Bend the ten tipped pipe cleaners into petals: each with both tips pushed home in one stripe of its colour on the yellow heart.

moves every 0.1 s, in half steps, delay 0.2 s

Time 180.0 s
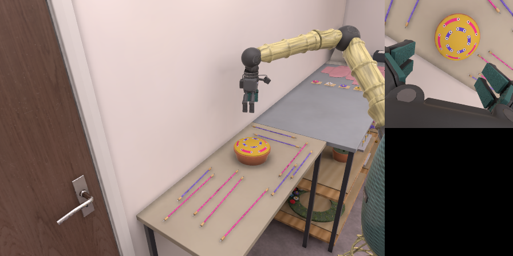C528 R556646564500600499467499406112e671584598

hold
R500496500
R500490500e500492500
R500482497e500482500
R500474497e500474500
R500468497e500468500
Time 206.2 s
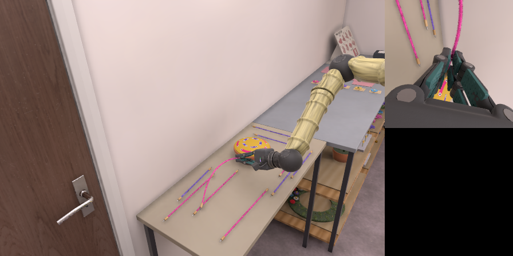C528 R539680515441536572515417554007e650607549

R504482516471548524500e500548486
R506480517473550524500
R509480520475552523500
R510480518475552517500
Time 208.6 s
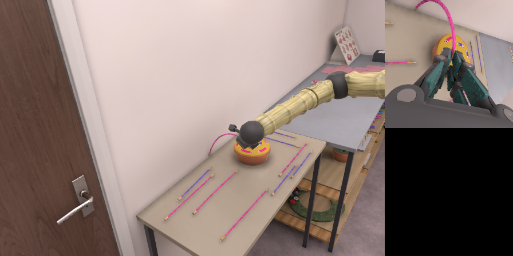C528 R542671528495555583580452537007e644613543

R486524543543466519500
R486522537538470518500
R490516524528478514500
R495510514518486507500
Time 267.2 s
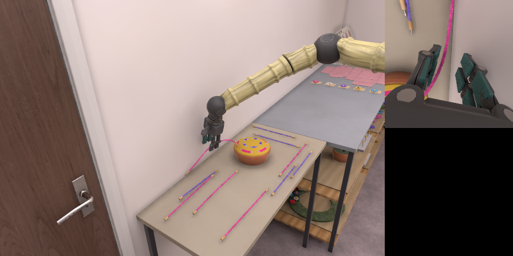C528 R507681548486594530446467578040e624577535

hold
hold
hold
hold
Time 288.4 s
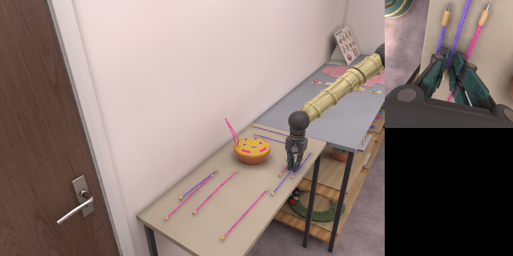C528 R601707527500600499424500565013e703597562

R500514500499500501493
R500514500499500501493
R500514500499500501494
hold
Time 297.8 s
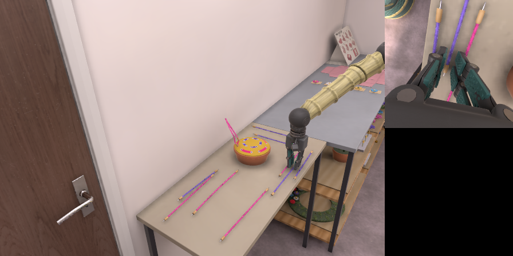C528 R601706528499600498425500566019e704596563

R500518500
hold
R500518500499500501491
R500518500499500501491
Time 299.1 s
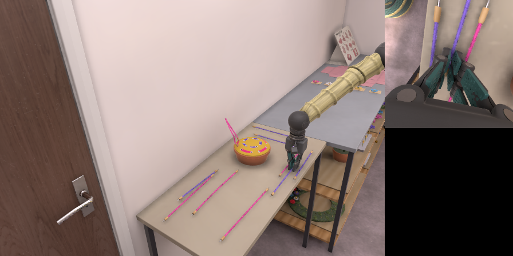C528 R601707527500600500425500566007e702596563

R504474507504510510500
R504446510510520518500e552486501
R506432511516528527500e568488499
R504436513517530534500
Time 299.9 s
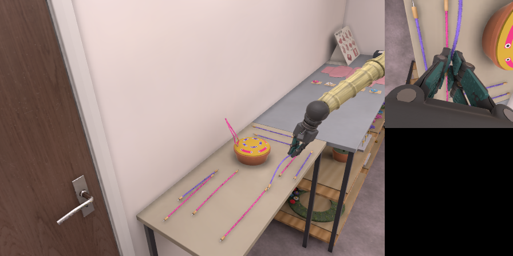C528 R601689534466592520454465582007e726593561

R481468545492504562500
R481472545481500562500
R484474545475496560500
R492482534479496541500
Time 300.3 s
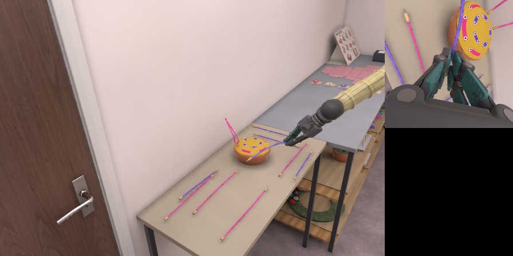C528 R597682543430569518478455586007e746596556

R495490523485496524500
R492492517487496519500
R493492516489496517500
R496492516489496517500
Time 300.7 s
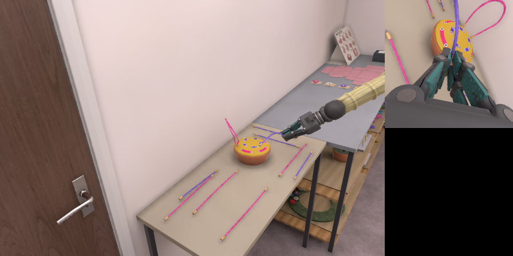C528 R595679549415552508486462591007e753598553

R496492516487496516500
R492492520486496517500
R488488524483494517500
R488488527480492517500
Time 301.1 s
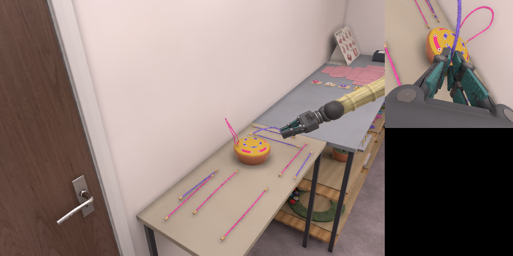C528 R594677553409540500487471595007e756604551

R488488530480492517500
R488488530480492520500e494536494
R475482546472486526500
R458476566465478533500
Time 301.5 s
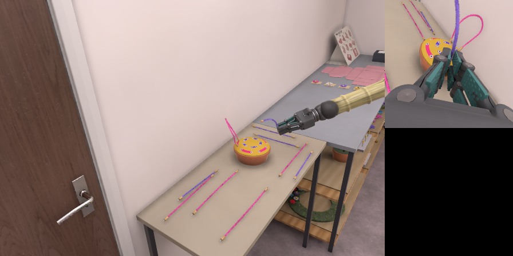C528 R592674559405528490484482597007e756611550

R447484563468476530500
R440496545478478523500
R434508519487484516500e415554507
R432516501494492509500
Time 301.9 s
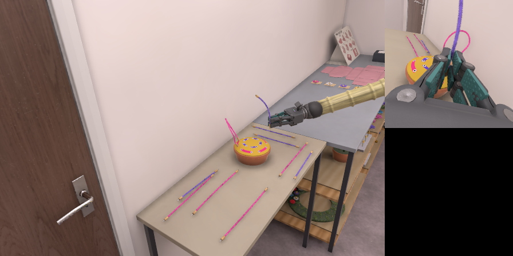C528 R582671572405503470469499595007e740620553

R445518491499496504500
R463514489
R483508492
R496502496
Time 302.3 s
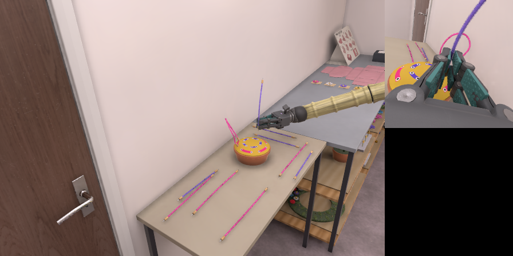C528 R569675572406498465465500594007e727628553

hold
hold
hold
R477504492
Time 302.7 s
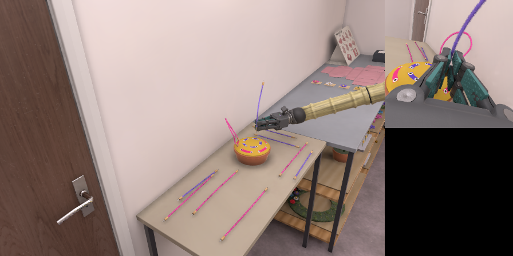C528 R569675571406498465465500594007e726629553

R457510484500502500500
R449516481
R455518484499502499500
R469516486
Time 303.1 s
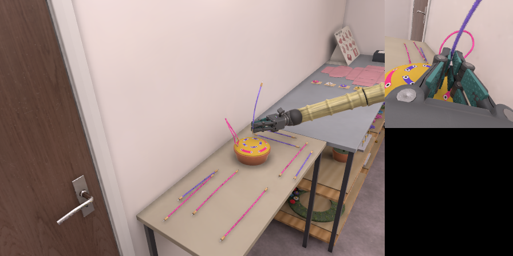C528 R560678569406498466466500594007e720632553

R486514492
R496510496
R499506499
R500506500
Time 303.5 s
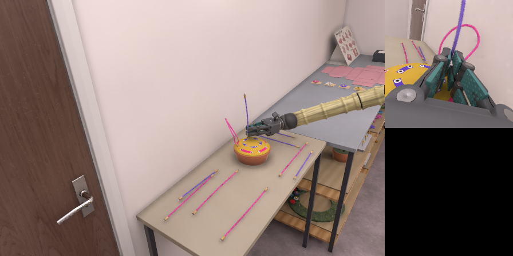C528 R557681567406498466466501594007e716634553

R500508500e500510494
R500512500
R499514499501500499500
R499512499
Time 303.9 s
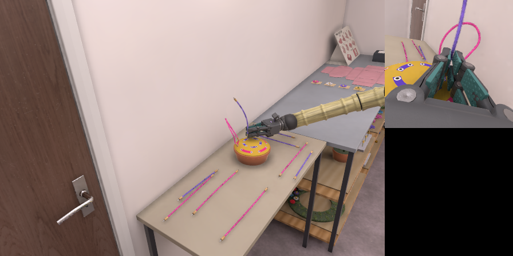C528 R557682567406498466466501594007e716636552

hold
hold
hold
R499516499501500496500
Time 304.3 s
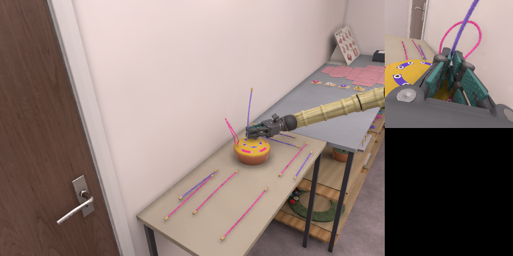C528 R557683567406498466466501594007e716636552

R499524499503500494500
R499530499503500494500
R500536500501500493500
hold
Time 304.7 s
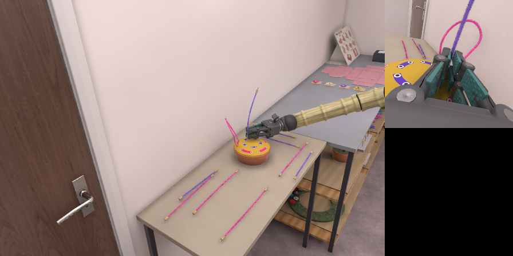C528 R557684567406499466466500594007e715636552

R500526500
hold
hold
R500512500
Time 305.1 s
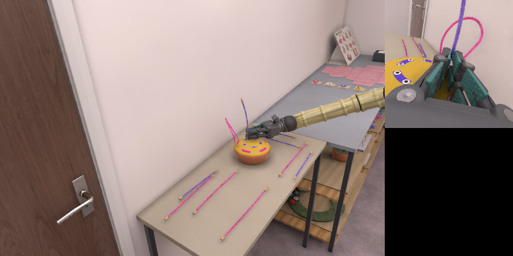C528 R557684567406499466466500594007e715636552

R500502500503500494519
R500500500503500494500
hold
hold
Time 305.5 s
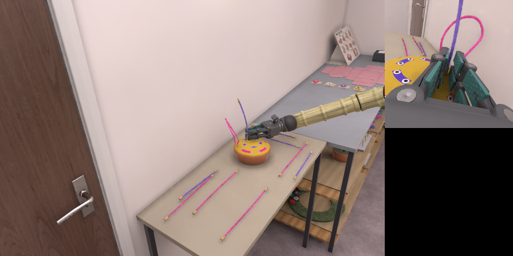C528 R557685568406501466466500594027e715635552

R501496499
R517496505
R535496512500498500510
R547486518499496501500
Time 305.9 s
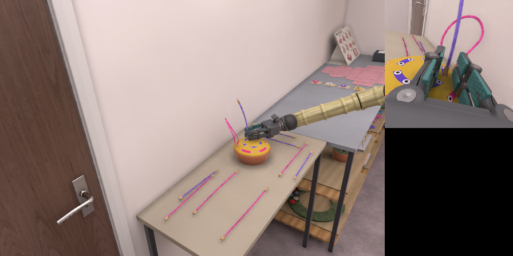C528 R559684568406502466466500594026e717633553

R550474521499494504533
R545458519497488506500e530478504
R537442514496484507500e520478505
R523428511497484509500
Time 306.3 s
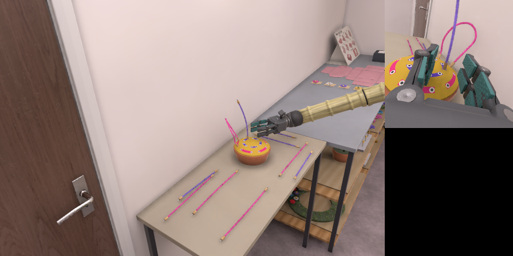C528 R569679572408499461461501592060e724629554

R509418508497482509500
R496416501496480510500
R483418495496480510500
R470424485496478510500e458494506
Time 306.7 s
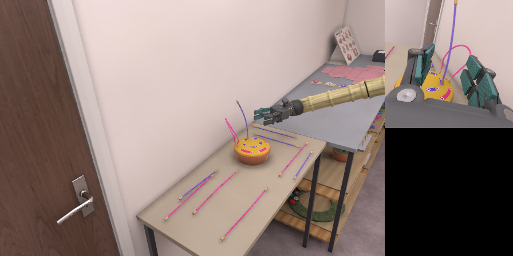C528 R572661574414492450449500586060e723622556

R459430479496478510500
R453446476496480510500
R456456479496484507500
R469470483497490506500
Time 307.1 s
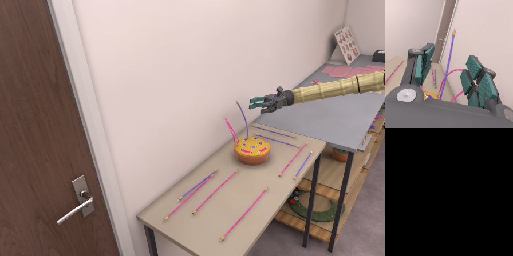C528 R564647571424484437436499577060e712621557

R481482487499494504500
R490492493
hold
hold
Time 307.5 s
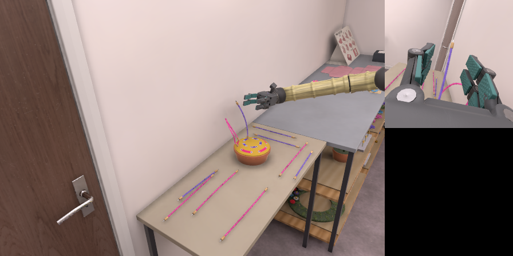C528 R559642568428481433432498573060e705621558

hold
hold
hold
hold
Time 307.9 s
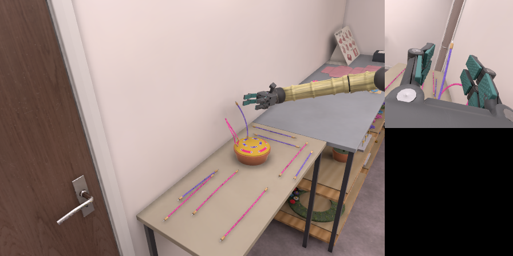C528 R559642568428481433432498573060e705621558

hold
hold
hold
hold
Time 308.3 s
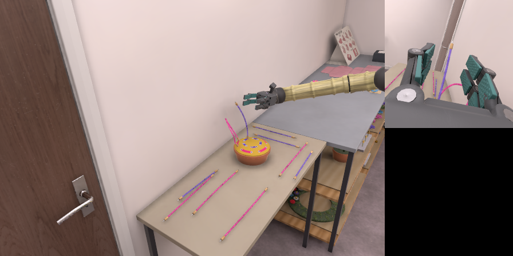C528 R559642568428481433432498573060e705621558

hold
hold
hold
hold
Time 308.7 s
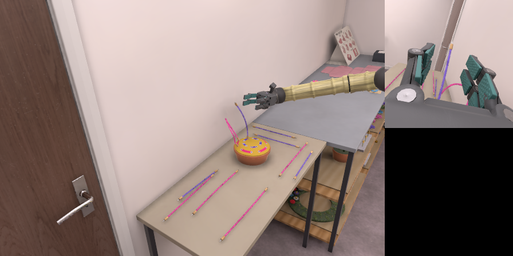C528 R559642568428481433432498573060e705621558

hold
hold
hold
hold
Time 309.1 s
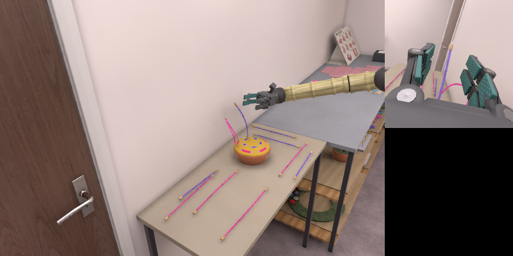C528 R559642568428481433432498573060e705621558

hold
hold
hold
hold
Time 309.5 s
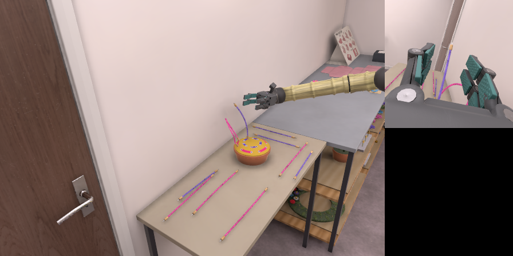C528 R559642568428481433432498573060e705621558

hold
hold
hold
hold
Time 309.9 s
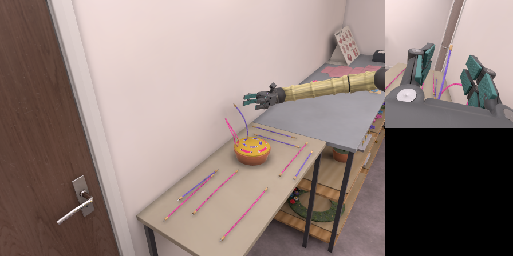C528 R559642568428481433432498573060e705621558

hold
hold
hold
hold
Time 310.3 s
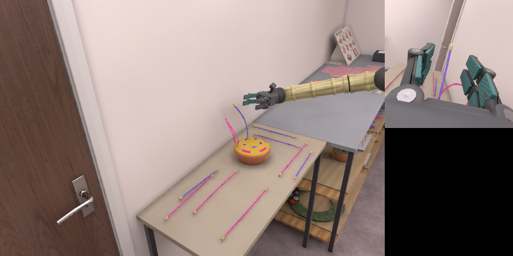C528 R559642568428481433432498573060e705621558

hold
hold
hold
hold
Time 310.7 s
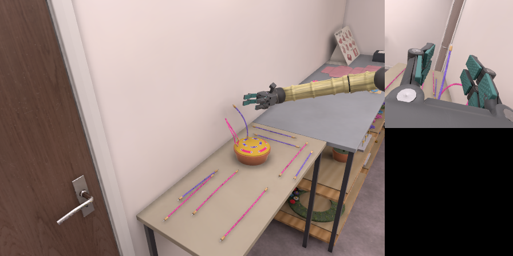C528 R559642568428481433432498573060e705621558

hold
hold
hold
hold
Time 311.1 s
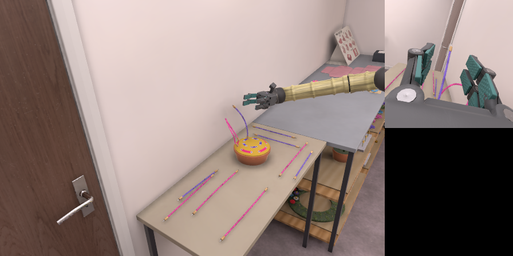C528 R559642568428481433432498573060e705621558

hold
hold
hold
hold
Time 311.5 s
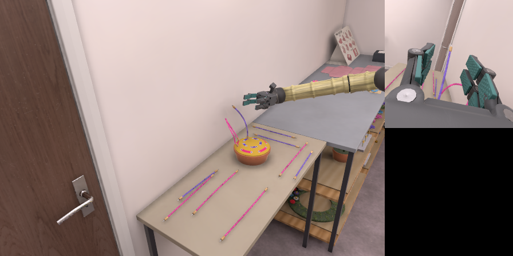C528 R559642568428481433432498573060e705621558

hold
hold
hold
hold
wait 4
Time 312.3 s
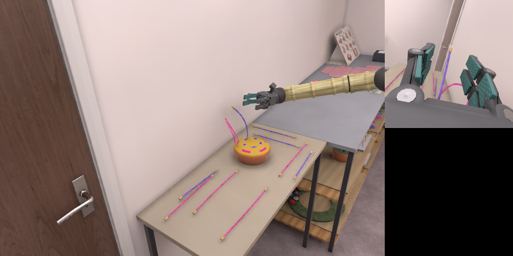C528 R559642568428481433432498573060e705621558

hold
R487500485513512498488
R473500471527526495480
R463496461537536494500e550482504
R457498455542542494500
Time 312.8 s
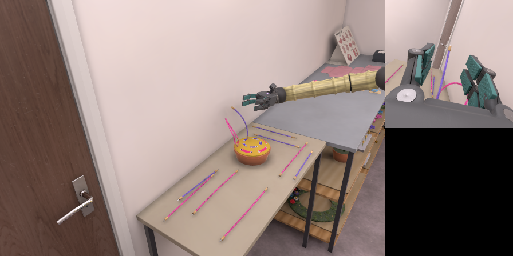C528 R556642565422488439439491579048e709619558

R454502452547544495500
R457500455545544494500
R469498466532534495500
R483496480521520498500
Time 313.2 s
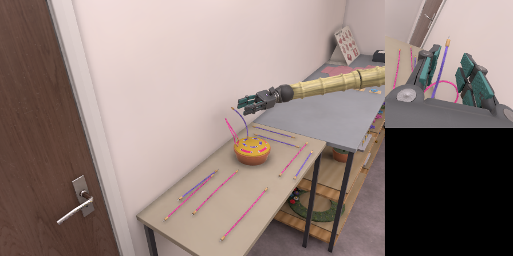C528 R545643555405510469468464587040e717615559

R493498490510510498500
hold
hold
hold
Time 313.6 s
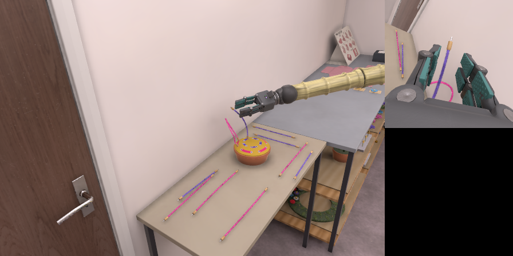C528 R544643554404513476473458587040e717614559

hold
R499500499
R497500497
hold
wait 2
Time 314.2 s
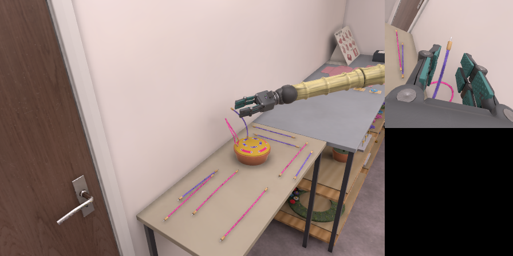C528 R544643553404513476473458587040e717614559

hold
R503500500500500500508
R518496507499496499500
R537492514496492496517
R550488521490484487500
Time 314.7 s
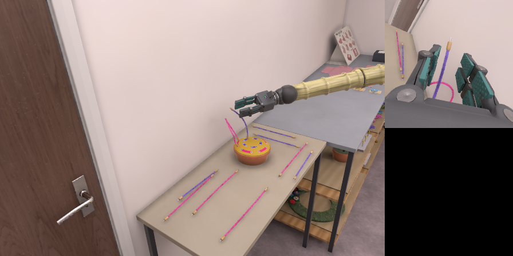C528 R544643553404513476473459587049e718613559

R554486528484476482500
R544486529480472480500e500448508
R530488527480472480500e486466506
R519492518486478483500
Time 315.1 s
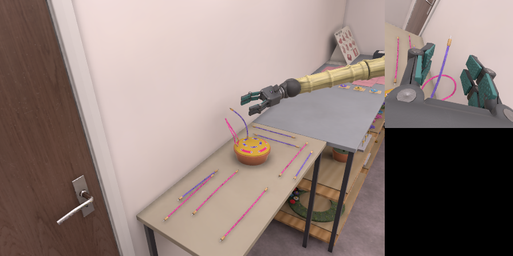C528 R555640559409518462458470586060e722601561

R510496510491486489500
R503496503
R500498500499498499500
hold
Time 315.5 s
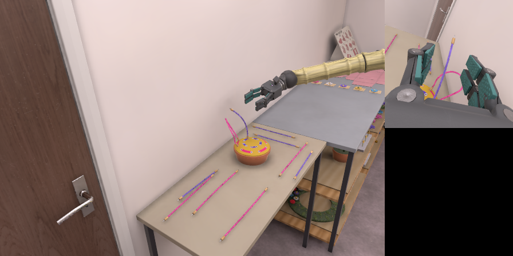C528 R559639562418522448444483581060e719598562

hold
hold
hold
R500496497
hold
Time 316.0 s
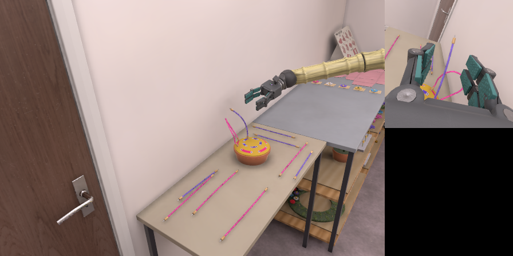C528 R559639563418522447444484581060e719598562

hold
hold
R484502487509508503490
R466508478516518507480
R453512468521524510500
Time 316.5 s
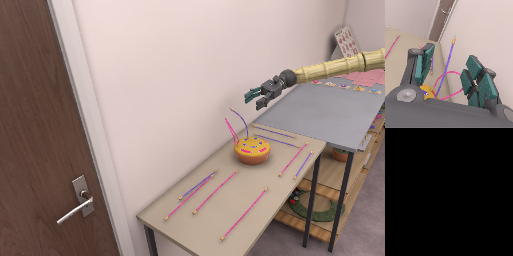C528 R559639562418522448444483581060e719597562

R446514464526526511500
R444514462527528512500
R447516465527528512500
R463510475518522510500
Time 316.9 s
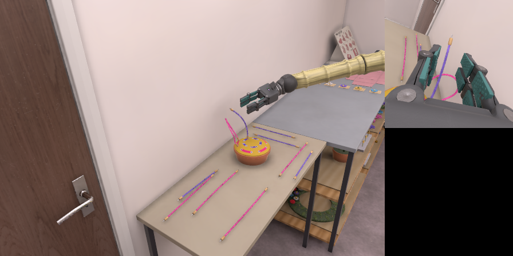C528 R548641556408523467461465585040e716601562

R477504483511514506500
R491502492
hold
hold
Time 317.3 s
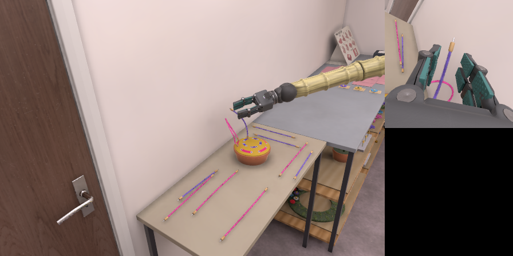C528 R541643551404521483475453584040e713604561

R499500499
hold
hold
hold
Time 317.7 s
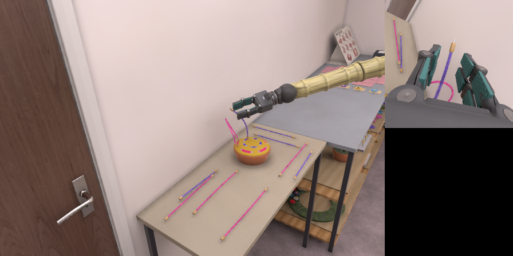C528 R541644551404521483475453584040e713604561

R499500499
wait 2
R500500500
hold
R494502497499500501490
R480504495497500503500
R473504493497498503484
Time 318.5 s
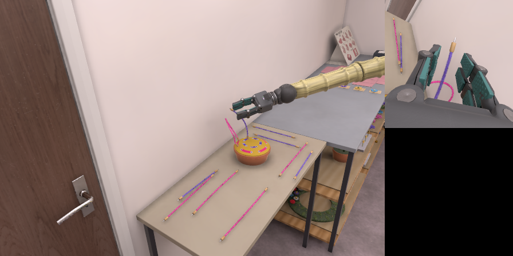C528 R540644551404521483475453585040e713606561

R474504492497498503500
R483502495499500504500
hold
hold
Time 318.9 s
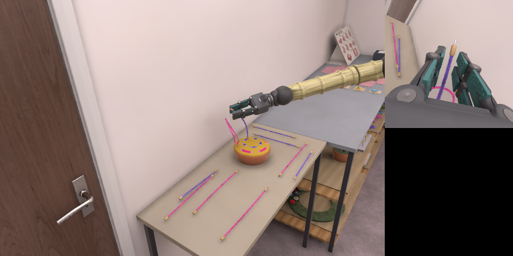C528 R535645550403519482475454585024e709611560

hold
R499500499500500500476
hold
hold
